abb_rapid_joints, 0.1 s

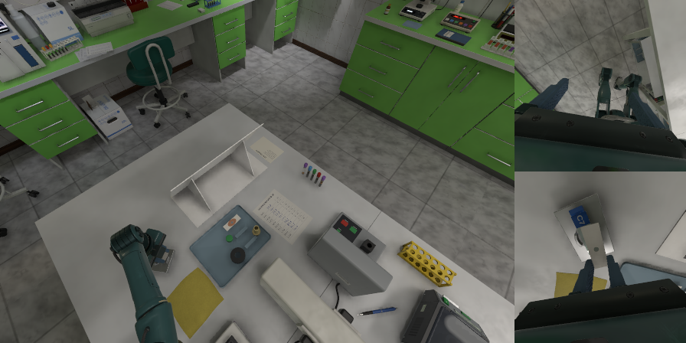R joints 112 66 -115 98 -87 87 -40, 455 -390 74, 1 -9 -100, 94 -34 4, 25. L joints 138 56 -96 111 -51 111 -119, 326 243 313, 0 0 -100, 0 -100 0, 110. Torso joints 246. Base. Camera 257 -692 860, 55 -7 -84, -10 -99 1
T_ROB_R: MoveAbsJ [112.2,65.9,-114.7,98.5,-86.5,86.7,-39.5], vmax, fine, tool0;
T_ROB_R: g_MoveTo 24.8;
T_ROB_L: MoveAbsJ [138.0,56.1,-95.8,110.7,-51.4,111.4,-119.2], vmax, fine, tool0;
T_ROB_L: g_MoveTo 110.0;
Set_torso [245.9];
Set_base [0.0,0.0,0.0];

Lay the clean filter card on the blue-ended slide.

T_ROB_R: MoveAbsJ [111.5,64.9,-114.6,100.7,-87.6,86.1,-41.1], vmax, fine, tool0;
T_ROB_R: g_MoveTo 15.9;
Set_base [0.0,0.2,0.0];
